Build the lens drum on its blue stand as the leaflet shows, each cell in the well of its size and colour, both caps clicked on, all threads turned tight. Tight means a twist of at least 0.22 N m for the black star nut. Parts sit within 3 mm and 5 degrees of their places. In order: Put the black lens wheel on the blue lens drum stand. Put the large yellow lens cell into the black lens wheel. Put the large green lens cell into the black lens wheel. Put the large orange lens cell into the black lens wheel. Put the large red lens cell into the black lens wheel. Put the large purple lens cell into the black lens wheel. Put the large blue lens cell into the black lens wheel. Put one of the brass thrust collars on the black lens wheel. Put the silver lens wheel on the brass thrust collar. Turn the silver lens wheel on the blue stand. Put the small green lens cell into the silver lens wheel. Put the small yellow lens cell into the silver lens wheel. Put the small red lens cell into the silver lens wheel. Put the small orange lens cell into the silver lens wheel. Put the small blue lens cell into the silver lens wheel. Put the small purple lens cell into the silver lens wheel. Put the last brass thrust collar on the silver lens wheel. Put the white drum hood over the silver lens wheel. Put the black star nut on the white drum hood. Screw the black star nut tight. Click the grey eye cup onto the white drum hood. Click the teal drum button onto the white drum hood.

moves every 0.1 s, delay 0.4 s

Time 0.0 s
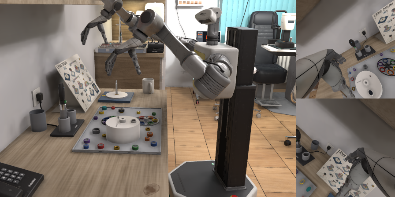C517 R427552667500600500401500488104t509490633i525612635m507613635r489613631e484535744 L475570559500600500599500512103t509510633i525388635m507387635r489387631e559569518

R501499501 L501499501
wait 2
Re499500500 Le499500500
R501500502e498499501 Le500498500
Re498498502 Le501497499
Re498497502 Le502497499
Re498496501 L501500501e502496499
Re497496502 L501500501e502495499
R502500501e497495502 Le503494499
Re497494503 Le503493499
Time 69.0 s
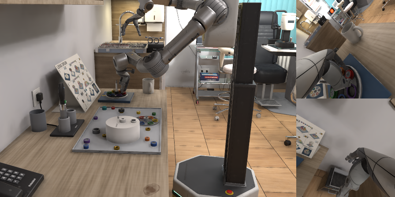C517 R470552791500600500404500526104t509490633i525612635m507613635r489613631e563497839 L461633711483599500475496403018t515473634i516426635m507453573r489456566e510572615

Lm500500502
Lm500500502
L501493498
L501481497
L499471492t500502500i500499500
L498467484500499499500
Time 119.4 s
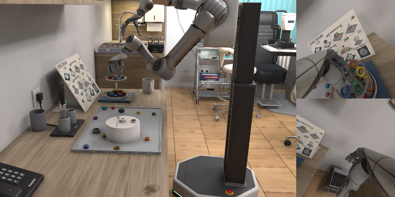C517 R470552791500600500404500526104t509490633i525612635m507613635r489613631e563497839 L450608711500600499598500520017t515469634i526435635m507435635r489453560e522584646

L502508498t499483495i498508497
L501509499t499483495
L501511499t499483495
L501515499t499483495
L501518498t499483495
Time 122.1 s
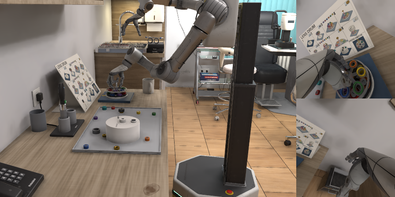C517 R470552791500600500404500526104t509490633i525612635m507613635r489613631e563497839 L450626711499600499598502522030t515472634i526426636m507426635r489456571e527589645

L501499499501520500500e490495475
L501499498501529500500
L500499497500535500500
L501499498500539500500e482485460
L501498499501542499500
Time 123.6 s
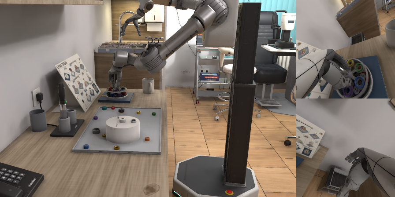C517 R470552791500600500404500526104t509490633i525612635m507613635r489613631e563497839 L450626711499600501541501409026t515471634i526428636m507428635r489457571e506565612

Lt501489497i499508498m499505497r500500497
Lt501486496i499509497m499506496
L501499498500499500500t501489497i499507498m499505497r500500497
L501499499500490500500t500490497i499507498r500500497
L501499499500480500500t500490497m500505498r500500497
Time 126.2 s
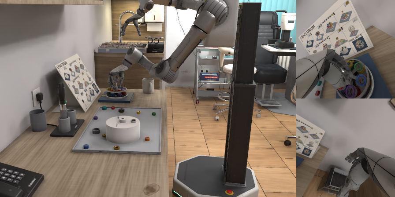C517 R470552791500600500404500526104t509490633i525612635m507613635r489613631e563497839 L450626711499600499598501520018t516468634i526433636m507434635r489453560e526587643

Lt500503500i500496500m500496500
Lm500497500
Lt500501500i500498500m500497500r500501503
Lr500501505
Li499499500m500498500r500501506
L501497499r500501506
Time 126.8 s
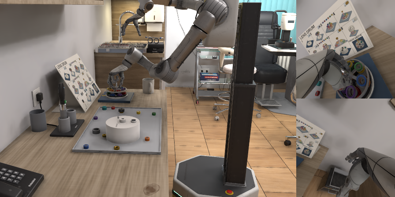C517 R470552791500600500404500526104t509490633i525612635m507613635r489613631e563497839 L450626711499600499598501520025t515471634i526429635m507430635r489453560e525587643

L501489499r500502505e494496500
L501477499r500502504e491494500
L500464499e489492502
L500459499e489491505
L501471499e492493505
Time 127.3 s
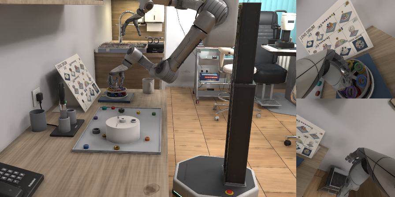C517 R470552791500600500404500526104t509490633i525612635m507613635r489613631e563497839 L450626711499600499598501520029t515473634i525427635m507427635r489455568e525587643

Le496496503
L501498499
hold
Li500499500
Lt499504501i499494501m500504498
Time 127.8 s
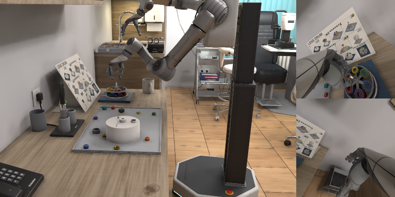C517 R470552791500600500404500526104t509490633i525612635m507613635r489613631e563497839 L450611711498600500598502520029t515472634i525427635m507427635r489457571e521584643

Lt497515503i497481503m499517485
Lt495528501i496474502m499525467
Lt495531498i495470498m500519456
Lt497522496i494480496m501508465
Li495490497m501502484
Lm500501494
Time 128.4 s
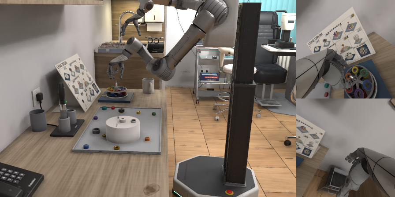C517 R470552791500600500404500526104t509490633i525612635m507613635r489613631e563497839 L450611711499600499598501520040t513483636i523413638m506440624r489457571e521584643

Lt500501500m500500497
L501497499t501497501i500501501m500499497
L502488498t501493501i500505501
L504479495t502490501i500508501
L510480486500501500500t502490500i500509501
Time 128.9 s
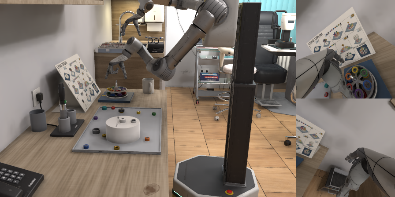C517 R470552791500600500404500526104t509490633i525612635m507613635r489613631e563497839 L450611711499600499598501520072t509510633i516388634m506454582r489457571e521584643

L516487476500503500500t502490500i500510500
L523499465500506500500t502490500i500510500
L528507458500510500500t502490500i500510500e518514451
L531513453500514499500t502490500i500510500e522512441
L532515452500516499500t502490500i500510500e526508437
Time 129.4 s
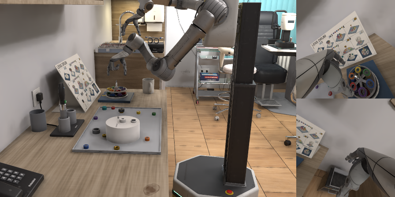C517 R469552791500600500404500526104t509490633i525612635m507613635r489613631e563497839 L453604707499600500598502519056t511498634i516398636m507453580r489457571e521584641

L532517453500517499500t502491500i500511500e529504435
L532517453500519499500t501492500i500511500
L532517453500520499500t501493500i500505500
L533516452500520499500t501494500i500505500
L532516452500520499500t500498500i499504500
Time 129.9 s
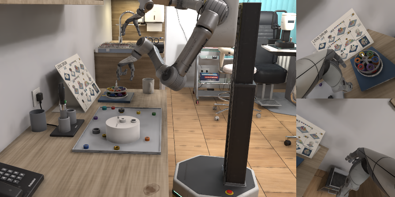C517 R470552791500600500404500526104t509490633i525612635m507613635r489613631e563497839 L468609686498600500600502498032t513482634i516415636m507453580r489457571e532590616

L532516453500519499500t500501500i500503500
L532517453500518498500t500495499i500507498m500500499r500500499
L532517453500517499500t500498500i500501500m500500501r500500501
L531516453501515499500m500500501e531455448
L532517454500513499500r500500501e530454455
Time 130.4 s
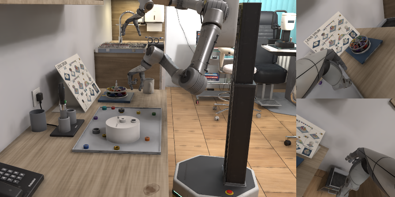C517 R470552791500600500404500526104t509490633i525612635m507613635r489613631e563497839 L484617664498600500593502464018t515474634i516425636m507453580r489457571e552585583

L529518457500509499500
L525519463500505500500
L518519473
L512517483500501500500
L506511492
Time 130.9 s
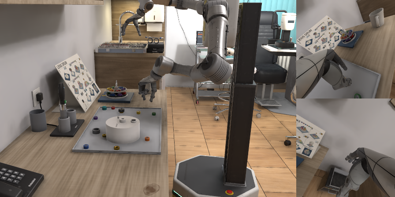C517 R470552791500600500404500526104t509490633i525612635m507613635r489613631e563497839 L501626641500600500580500440016t515472634i516426636m507453581r489457572e570565556

hold
hold
hold
hold
hold
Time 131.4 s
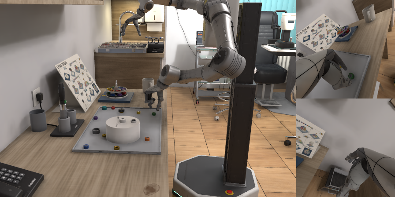C517 R470552791500600500404500526104t509490633i525612635m507613635r489613631e563497839 L508634631500600500578500437016t515472634i516426636m507453581r489457572e581558550

hold
L501499501
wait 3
L499506500
L499512500
L499514500
L500511500t500498500i500503500
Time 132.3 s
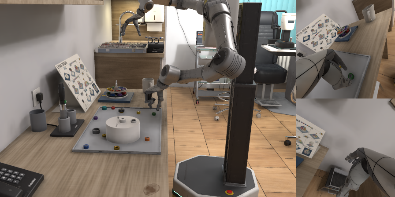C517 R469552791500600500404500526104t509490633i525612635m507613635r489613631e563497839 L508634631500600500578500437016t515472634i516426636m507453581r489457572e581558550

L501509500t501495500i500507500
L501505500t501495500
L501503500t501496500i501507499
Lt501496500i501507500
Lt500499499i500503499
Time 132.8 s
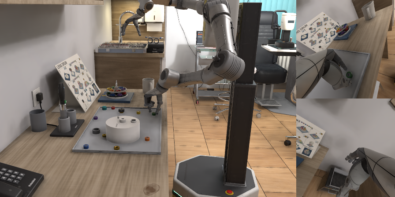C517 R469552791500600500404500526104t509490633i525612635m507613635r489613631e563497839 L508639631500600500578500437015t515472634i516427636m507453581r489457572e582561552

Lt500495498i500506498m500500498r500500498
Lt501490497i502510496m500500496r500500497
Lt501488497r500500497
L501497500t501488497i502510497m500500497r500500497
L500490501t501489497i501510497m500500497r500500497
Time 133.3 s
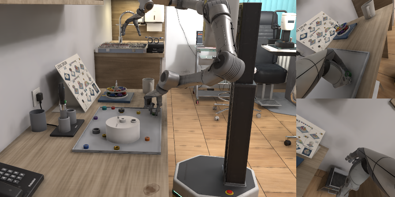C517 R470552791500600500404500526104t509490633i525612635m507613635r489613631e563497839 L507641631500600500578500437007t516467635i517434636m507453581r489457572e582562553

L498482504t501489497m500500497r500500497
L492478514500499500500t501489497m500500497r500500497
L486478526t501489497m500500497r500499497
L481482539500498499500
L479486546500497499500t501489497m500500497r500499497
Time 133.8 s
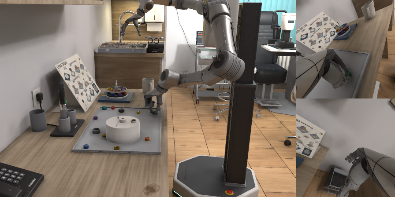C517 R470552791500600500404500526104t509490633i525612635m507613635r489613631e563497839 L507638632500600500578500437006t516467634i517435635m507453575r489457567e582562552

L479488551500496500500
L480490552500495500500t501489497m500500497r500499498
L481490553500495500500
L481490553500495500500t501489498m500499498r500498499
L482490552500495501500e466524552
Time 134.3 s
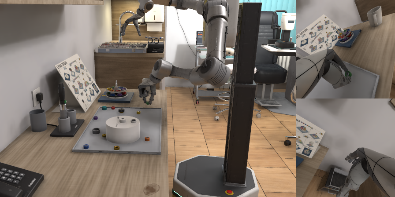C517 R469552791500600500404500526104t509490633i525612635m507613635r489613631e563497839 L499630646501600500580499440006t516467634i517435635m507453571r489456563e570569559

L481489552500494501500
L481489551500494500500
L479488551500494500500
L478490550500494500500
L476491550500494500500
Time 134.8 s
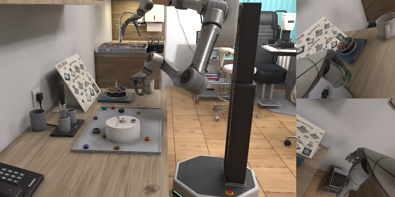C517 R470552791500600500404500526104t509490633i525612635m507613635r489613631e563497839 L487625675501600500586499448007t516466634i517435635m507452568r489453560e552586583

L472492547500494501500
L468492545500495501500e471491550
L463494540500496501500e471486545
L458496535501496501500e472483542
L457499526501497501500
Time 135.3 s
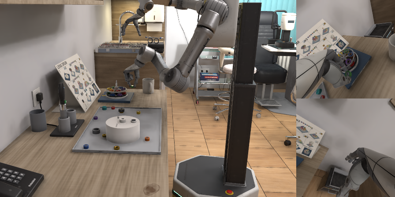C517 R470552791500600500404500526104t509490633i525612635m507613635r489613631e563497839 L474620701502600499591498458007t516466634i517435635m507452568r489453560e536591611

L459502518501498501500
L468507509
L478510502
L489507499
hold
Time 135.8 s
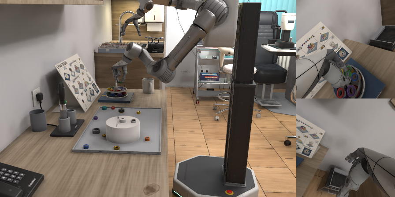C517 R469552791500600500404500526104t509490633i525612635m507613635r489613631e563497839 L453619719503600499593497464007t516466634i517435635m507452568r489453560e521585634

hold
hold
hold
hold
L501500497
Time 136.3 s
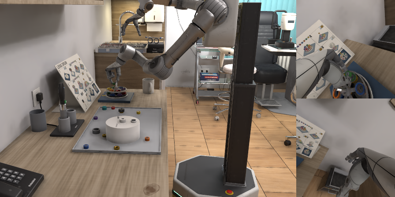C517 R470552791500600500404500526104t509490633i525612635m507613635r489613631e563497839 L445622721502600499593498464007t516466634i517435635m507452568r489453560e517581639

hold
hold
hold
L500503499499500499500
L500508499499500498500
L500509499
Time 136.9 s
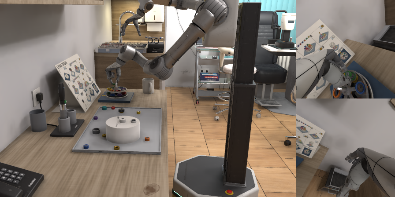C517 R470552791500600500404500526104t509490633i525612635m507613635r489613631e563497839 L445622721502600500593498465007t516466634i517435635m507452568r489453560e518582638

L500508499
L501506499
L501504499
L501502499
L501500500
L501500499
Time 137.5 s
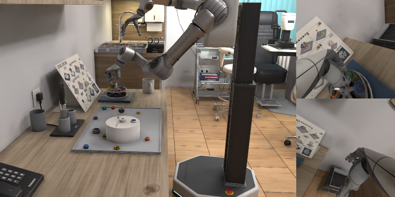C517 R470552791500600500404500526104t509490633i525612635m507613635r489613631e563497839 L445626721504600499593496465007t516466634i517435635m507452568r489453560e518582639

L500500497
L499500497
Lt501492498i501508498
Lt500497499i500503499
Lt500501500i500499500
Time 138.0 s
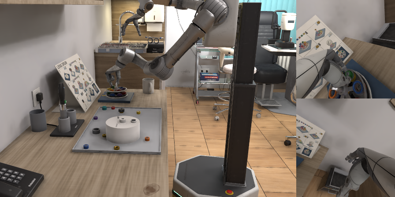C517 R470552791500600500404500526104t509490633i525612635m507613635r489613631e563497839 L445627721503600499593496465007t516466634i517435635m507452568r489453560e518582640

hold
Lt500501500i500499500
Lt500501500i500499500
L501499499t500503500i500497500
Lt499504500i499494500m500501503r500501503
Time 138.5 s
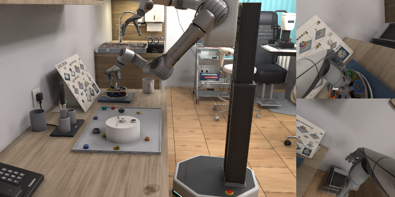C517 R470552791500600500404500526104t509490633i525612635m507613635r489613631e563497839 L445627721503600499593496464008t516467634i517434636m507452568r489453560e518582639

Li499494500m500500505r500501505
Lt500501500i499494500m500503506r500501506
Lt500499500i499494501m500501507r500501506
L500499500i499494501m500499505r500501505
L500498500m500499504r500502504
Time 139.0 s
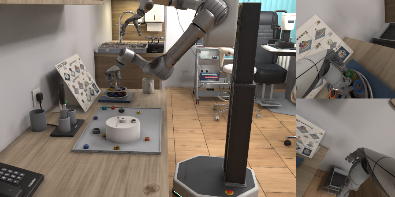C517 R470552791500600500404500526104t509490633i525612635m507613635r489613631e563497839 L445628720503600499593496465013t515471634i517432635m507452569r489454561e518582639

hold
Li500501500m499500502
Li500503500
Lm500500501
L501497498i500503500m500500501
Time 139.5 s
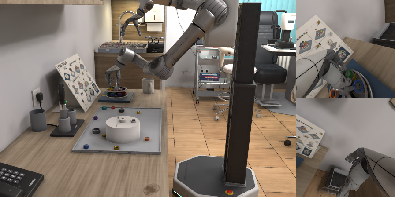C517 R470552791500600500404500526104t509490633i525612635m507613635r489613631e563497839 L445627721503600499593496465016t515471635i516425636m507453578r489456570e518582639

L501487498
L502476498t500501500i500500499
L508466497i500499500e491493496
L516464494i500499500
L525469487499501500500
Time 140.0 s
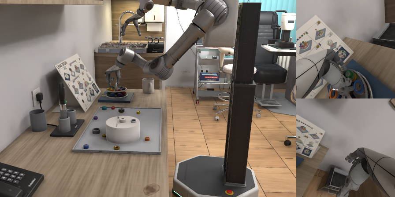C517 R470552791500600500404500526104t509490633i525612635m507613635r489613631e563497839 L445627721503600499593496465015t515471635i516426636m507453580r489457571e518582639

L532477480499502500500
L535487469500503500500
L535495461500504499500
L531502454500505499500
L526507452500505499500e520506450
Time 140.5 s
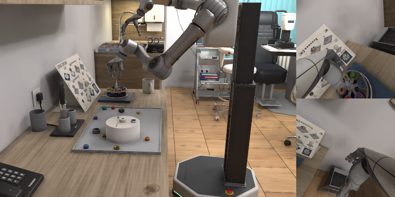C517 R470552791500600500404500526104t509490633i525612635m507613635r489613631e563497839 L450612718503600499593497464016t515472634i516426636m507453580r489457571e517581635

L522512450500505500500
L518515449500506500500
L515517449500506500500
L513519449500506500500
L512520449500505500500
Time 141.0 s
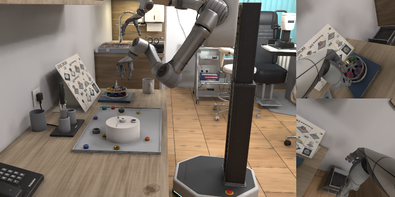C517 R470552791500600500404500526104t509490633i525612635m507613635r489613631e563497839 L467610699502600499591498458016t515472634i516426636m507453580r489457571e528587614

L512519448500505500500
L512516448501505500500
L512514448501505500500
L512513448500504500500
L513513449500503500500
